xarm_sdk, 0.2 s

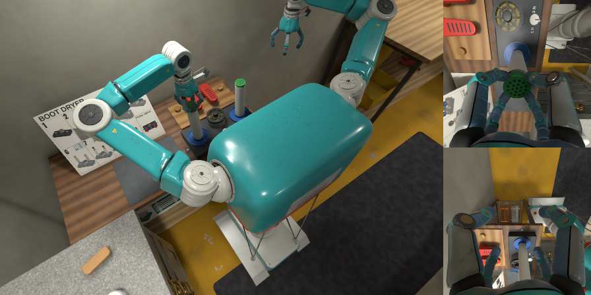R 408 -358 300, 0 -1 -100, -70 71 0, 87, tips 0 -50 123, 50 0 123, 0 50 123, -50 0 123. L 384 127 269, 0 -2 -100, -71 -71 2, 36, tips 0 25 122, 25 0 123, 0 -25 122, -25 0 123. Base. Camera -196 328 914, 47 -25 -85, -55 -83 -6
right.set_servo_cartesian([407.5, -358.2, 300.5, -179.8, -0.3, -135.6])
right.set_gripper_position(589)
right.move_thumb(0.0, -50.4, 122.7)
right.move_index(50.5, 0.0, 123.1)
right.move_middle(0.0, 50.3, 122.8)
right.move_ring(-50.4, 0.0, 122.9)
left.set_servo_cartesian([384.0, 126.7, 269.1, 179.1, -0.9, -45.0])
left.set_gripper_position(244)
left.move_thumb(0.0, 24.8, 122.4)
left.move_index(25.1, 0.0, 122.8)
left.move_middle(0.0, -24.8, 122.3)
left.move_ring(-24.6, 0.0, 123.1)
base.move(0.0, 0.0, 0.0)

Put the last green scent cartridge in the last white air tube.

right.set_servo_cartesian([407.5, -358.1, 300.5, -179.8, -0.3, -135.6])
right.set_gripper_position(592)
right.move_thumb(0.0, -50.6, 122.6)
right.move_index(50.9, 0.0, 122.8)
right.move_middle(0.0, 50.5, 122.7)
right.move_ring(-50.9, 0.0, 122.6)
left.set_servo_cartesian([384.2, 126.9, 263.7, 179.1, -0.9, -45.0])
left.set_gripper_position(145)
left.move_thumb(0.0, 11.9, 116.7)
left.move_index(5.1, 2.0, 113.8)
left.move_middle(0.0, -6.8, 114.7)
left.move_ring(-4.6, 2.0, 114.1)
